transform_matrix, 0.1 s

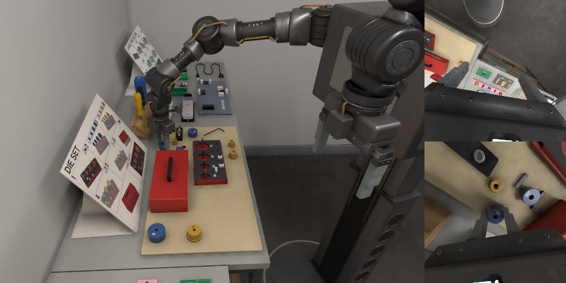R 581 -453 32, 0 0 -100, -56 83 0, 34. L 371 230 421, 0 0 -100, 0 100 0, 110. Base. Camera 713 523 755, -27 -76 -59, -95 32 2
right matrix: -0.826 -0.564 0.001 0.581 -0.564 0.826 0.001 -0.453 -0.002 0.001 -1.000 0.032; gripper: 0.034
left matrix: -1.000 -0.001 0.000 0.371 -0.001 1.000 0.000 0.230 0.000 0.000 -1.000 0.421; gripper: 0.110
base: 0.000 0.000 0.000

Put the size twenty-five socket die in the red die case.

right matrix: -0.826 -0.563 0.002 0.581 -0.563 0.826 0.001 -0.451 -0.002 0.000 -1.000 0.048; gripper: 0.025
left matrix: -1.000 -0.002 0.000 0.371 -0.002 1.000 0.000 0.230 0.000 0.000 -1.000 0.421
